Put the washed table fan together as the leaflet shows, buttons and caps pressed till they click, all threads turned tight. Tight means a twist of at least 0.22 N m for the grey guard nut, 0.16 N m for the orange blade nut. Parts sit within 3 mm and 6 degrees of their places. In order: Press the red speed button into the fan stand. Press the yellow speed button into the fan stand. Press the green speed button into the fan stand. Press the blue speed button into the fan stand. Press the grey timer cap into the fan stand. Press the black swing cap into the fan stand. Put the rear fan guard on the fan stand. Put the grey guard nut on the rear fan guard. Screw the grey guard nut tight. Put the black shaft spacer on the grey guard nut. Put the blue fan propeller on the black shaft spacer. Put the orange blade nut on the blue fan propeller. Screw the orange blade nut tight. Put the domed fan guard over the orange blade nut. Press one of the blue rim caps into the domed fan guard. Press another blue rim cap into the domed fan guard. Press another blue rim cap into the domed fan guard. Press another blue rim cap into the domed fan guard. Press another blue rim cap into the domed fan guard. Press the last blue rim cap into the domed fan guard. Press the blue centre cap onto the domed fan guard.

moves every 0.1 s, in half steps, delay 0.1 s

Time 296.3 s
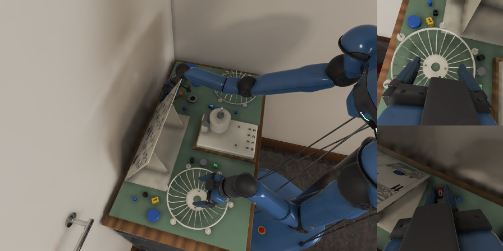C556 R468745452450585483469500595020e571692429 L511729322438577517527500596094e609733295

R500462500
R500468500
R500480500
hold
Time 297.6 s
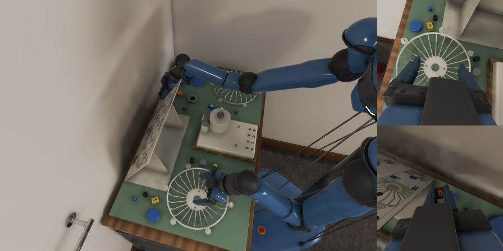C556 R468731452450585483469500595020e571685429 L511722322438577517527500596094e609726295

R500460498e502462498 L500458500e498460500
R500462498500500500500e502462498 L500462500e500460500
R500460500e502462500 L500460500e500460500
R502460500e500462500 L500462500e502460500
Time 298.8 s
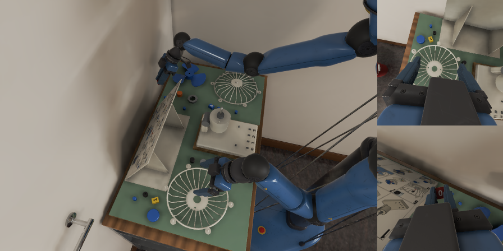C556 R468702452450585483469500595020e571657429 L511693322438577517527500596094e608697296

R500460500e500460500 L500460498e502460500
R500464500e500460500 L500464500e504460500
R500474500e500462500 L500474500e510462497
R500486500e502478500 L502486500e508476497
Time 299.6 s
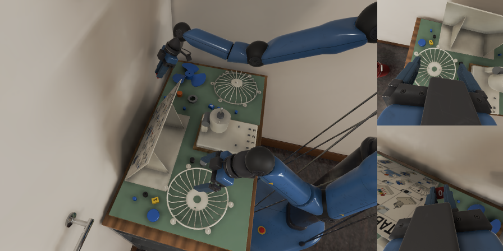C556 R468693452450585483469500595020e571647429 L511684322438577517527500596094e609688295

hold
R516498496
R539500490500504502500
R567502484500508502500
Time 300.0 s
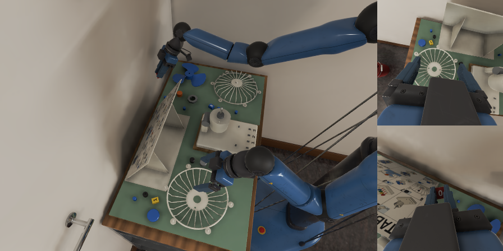C556 R469693451450585483469500595020e572649429 L511684322438577517527500596094e609688295

R588500478500510500500
R602500472500512500500
R609500465500514500500
R613500461500516500500
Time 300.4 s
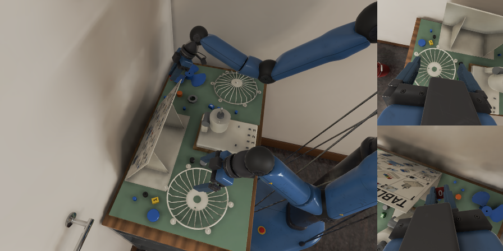C556 R487693447448584488476499597020e588667422 L511684322438577517527500596094e609688295

R610498453500518500500
R607496446498520500500
R605494438498520500500
R600494432500518502500
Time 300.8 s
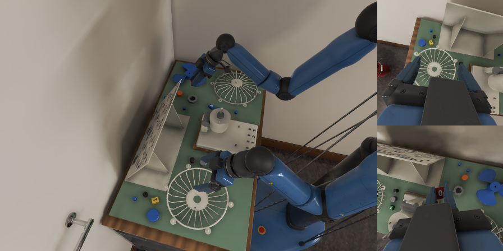C556 R512693437446584495490499599020e609681412 L511684322438577517527500596094e609688295

R595496427500518502500
R591502423498518500500
R589510419498516500500
R585520418498516502500
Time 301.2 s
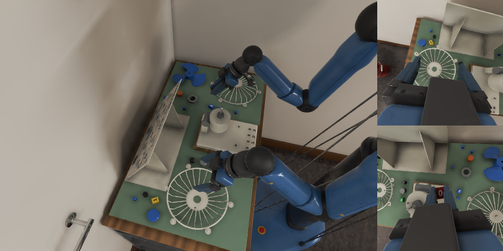C556 R533692421444583503504499600020e630687401 L511684322438577517527500596094e609688295

R581532418498516502500
R575546419498514500500
R569560421498514500500
R561572426496512500500
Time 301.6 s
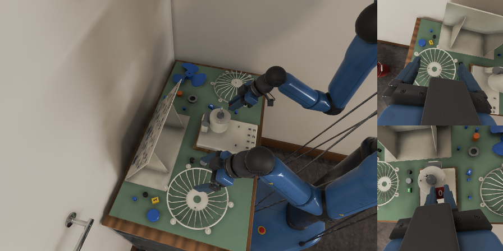C556 R551699403444582509516500599020e655686399 L511684322438577517527500596094e609688295

R555580428496510498500
R550586431498508496500
R544588434499506494500
R537582442499506494500
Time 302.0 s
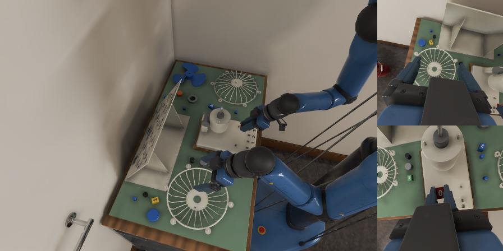C556 R565719385446583513525501597020e667682413 L511684322438577517527500596094e609688295

R526564457
R515544470500502496500
R507520485
hold
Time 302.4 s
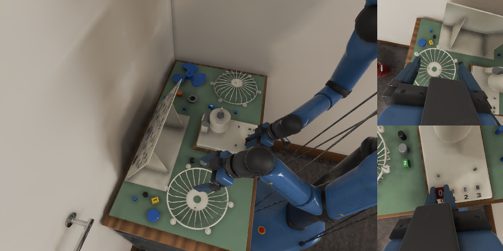C556 R570731376449585515528500596020e663683416 L511684322438577517527500596094e609688295

hold
hold
R500502502
R500508502
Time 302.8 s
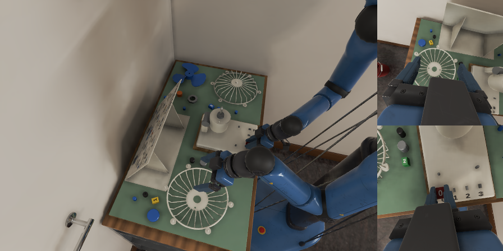C556 R570731376449585515528500596020e663683416 L511684322438577517527500596094e609688295

R502512504
R502510502
R500510500
R500510500
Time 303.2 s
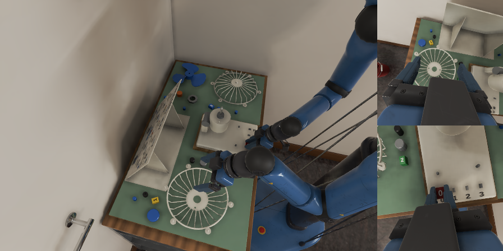C556 R570734377449585515528500596020e664683416 L511684322438577517527500596094e609688295

R500510500
R500510500
R500510500
R500510500
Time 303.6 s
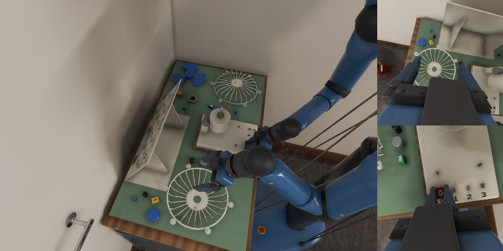C556 R570737377449585515528500596020e664683416 L511684322438577517527500596094e609688295

R500512500
R500512500
R500516500
R500518500 L498500500
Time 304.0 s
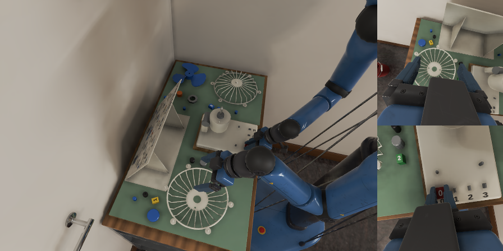C556 R570737377449585515528500596020e663683416 L512684322438576517527500596094e609687295

R498500500500500500500
R500500500
hold
hold
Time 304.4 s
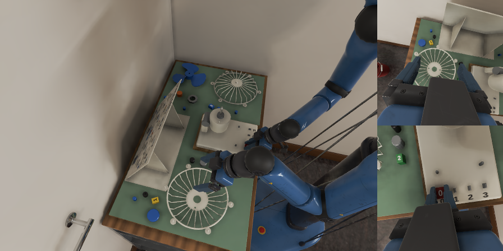C556 R570737377449585515528500596020e664683417 L511684322438577517527500596094e609688295

R500500500500500500500
hold
L496504500500502500460
L480520500500508498460
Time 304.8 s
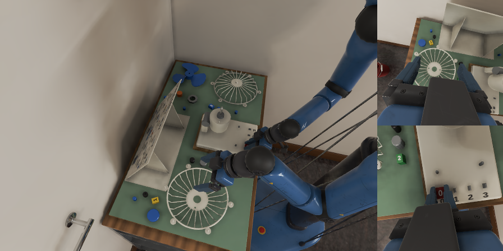C556 R570737377449585514528501596020e664683416 L511684322438576517527500596094e609688295

R500500500500500500510 L460538500500518496460
R500500500500500500508 L440560502497534492500
R500496500 L424578501493548489460
R500476500 L420584502489558485500
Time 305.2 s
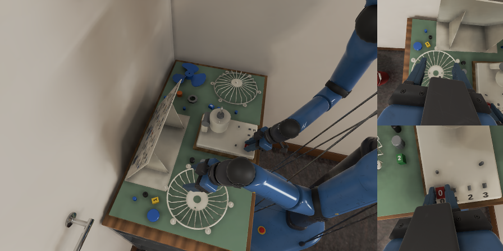C556 R570737377449585514528501596030e664683416 L501695323446580528545500589058e603687296

R498454502 L420584500486564483500
R496446516500500498500 L424580499484564483500
R493450535500500496500 L427576497483560488500
R491468555499500492500 L433570496485552491500
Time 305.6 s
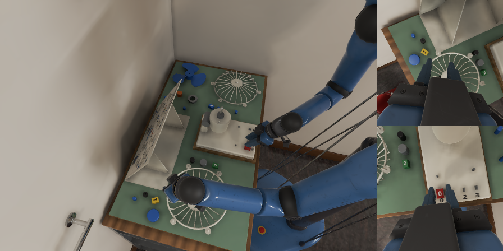C556 R569726381450586514528501596028e666682415 L481716323476589538584500554040e574680297

R487486574497500490500 L437564496487544493500
R484492586497502488500 L442556498490536497500
R483488596497502486500 L454544498492524499500
R482486602496502484500 L466534497496514500500
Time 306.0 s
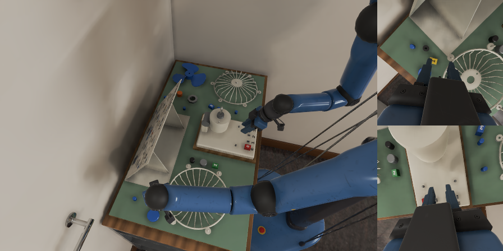C556 R566724396457590512528501596028e670682406 L470727322489592537595499531040e558671297

R480486602496502484500 L482518498498508502500
R481490598499500488500
R485492578499500492500
R491494551
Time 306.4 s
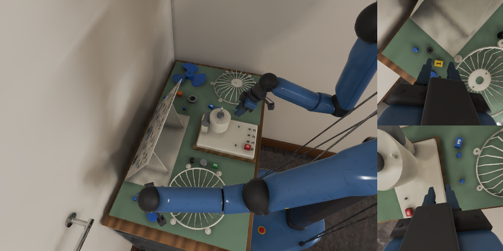C556 R562721420467594509528501596028e656686394 L466731322490593537597500526040e552666297

R494496525
hold
hold
hold
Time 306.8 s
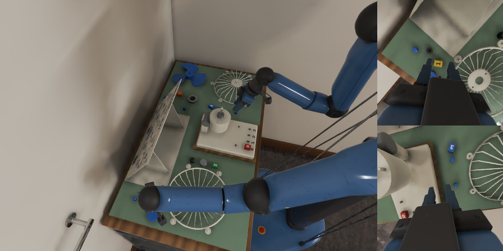C556 R561721423467594509529501596028e654686394 L467730322490593536597500526040e552666297

hold
L500512500
L498526498
L500538496
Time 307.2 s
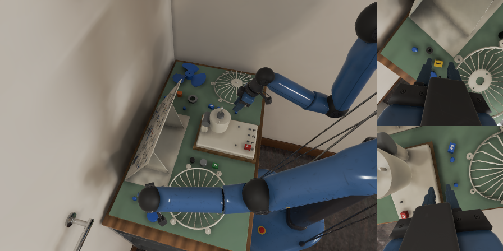C556 R561721423467594510529500596028e654686394 L466733322490593536597500526040e552666297

L500548498
L500550500
L498546500
R500500500 L500534500
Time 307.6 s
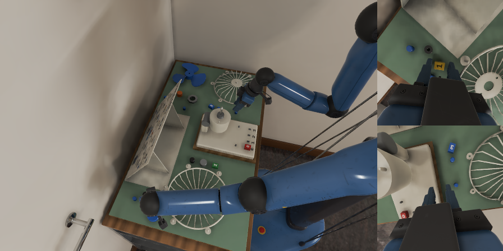C556 R561721423467594510529500596028e654686394 L466744321490593537597500526040e547662297

L500518500500500500460
L502508500
hold
hold
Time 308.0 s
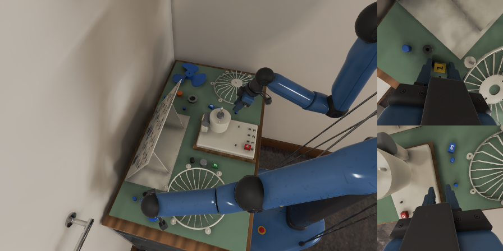C556 R561721423467594510529500596028e654686394 L466747321490593537597500526033e545661297

hold
hold
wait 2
L500480500
L500456500
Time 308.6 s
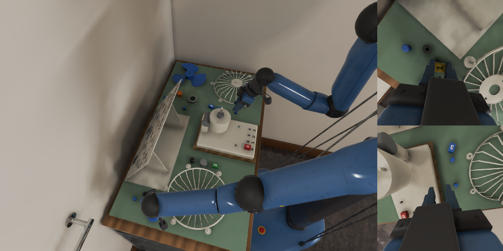C556 R561721423467594510529500596028e654686394 L466746321490593537597500526027e547662297

L504434502500502500500
L513424509500504502500
L541432532500510502500
L571448553500514502500
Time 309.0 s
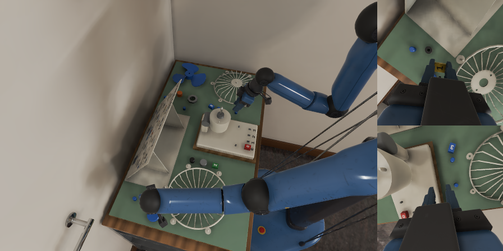C556 R561721423467594510529500596028e654686394 L467734322490593536597501525027e552667297

L593468567502516502500
L601484573502516502500
L604498575502516500500
L604510575502518500500
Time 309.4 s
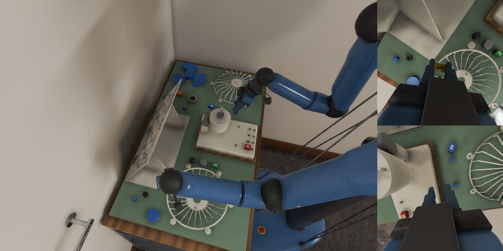C556 R561721423467594510529500596028e654686394 L486726335491592538599503514027e569678301

L601518573502518500500
L601522573502516498500
L603522571502516498500
L605520568502518500500
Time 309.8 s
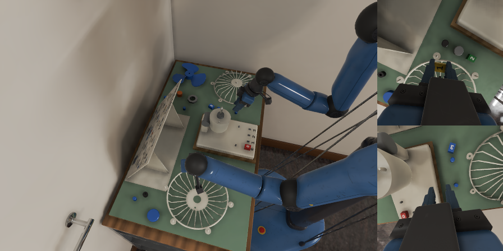C556 R561721423467594510529500596028e654686394 L508729351496592539600503502027e586684303

L605514566502516500500
L607508566502516498500
L609498564502516498500
L608490562502514498500
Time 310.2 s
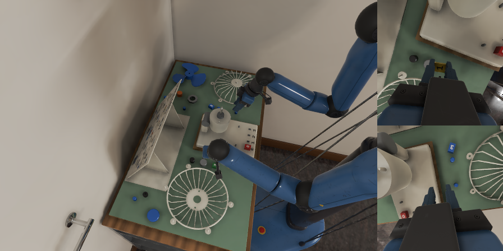C556 R561721423467594510529500596028e654686394 L531732366501592539599503489027e599687302

L608486560502514498500
L610486556500514498500
L611492552500512498500
L607502546498512496500
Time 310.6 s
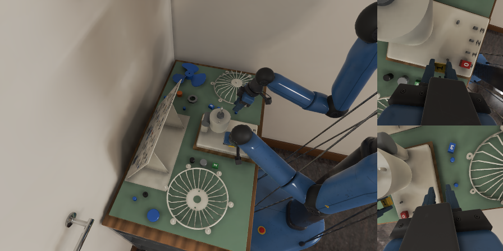C556 R561721423467594510529500596028e654686394 L555730379506592539598503479027e606687299

L581510532498510496500
L554516519498506496500
L527512507
hold
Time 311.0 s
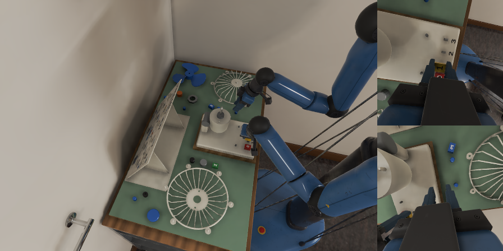C556 R561721423467594510529500596028e654686394 L574731387510593536596501472027e609688297

hold
hold
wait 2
L500502500
L500506498
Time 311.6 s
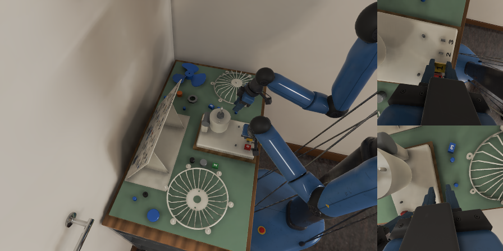C556 R561721423467594510529500596028e654686394 L575732387511593536596500472027e609688297

L500510498
L500512498
L500512498
L500510500
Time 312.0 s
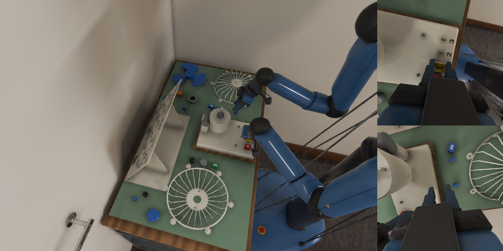C556 R561721423467594510529500596028e654686394 L574734387511593536596500472027e609688297

L500510500
L500510500
L500510500
L500510500
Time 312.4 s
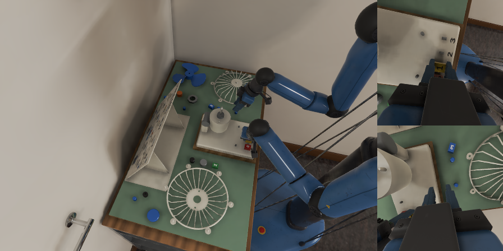C556 R561721423467594510529500596028e654686394 L574736387511593536596500472027e609688297

L500510500
L500510500
L500516498
L500518500
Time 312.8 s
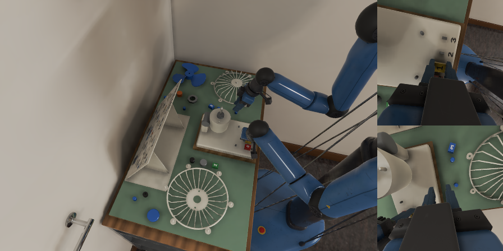C556 R561721422467594510529500596028e654686394 L574738387510592537596500472027e609687297

L498500502500500500500
L500500500
hold
L500500500500500500500
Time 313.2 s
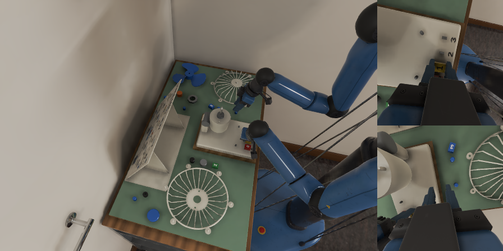C556 R561721423467594510529500596028e654686394 L574738387511592536596500472027e609688297

hold
hold
hold
L500500500500500500510
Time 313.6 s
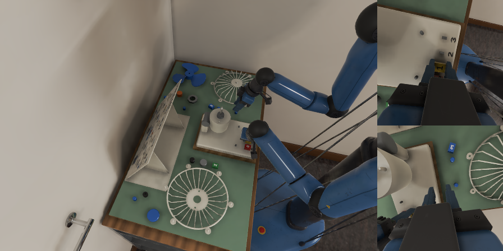C556 R561721423467594510529500596028e654686394 L574738387511592537596500472027e609688297

L500500500500500500507
hold
hold
hold
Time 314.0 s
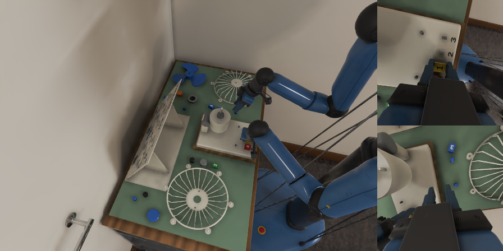C556 R561721423467594510529500596028e654686394 L574738386511593536596500472037e609688297

hold
R500500496500500500505 L500496500
R498502476500500498500 L500474500
R497506450500500496500 L500452496500496500500
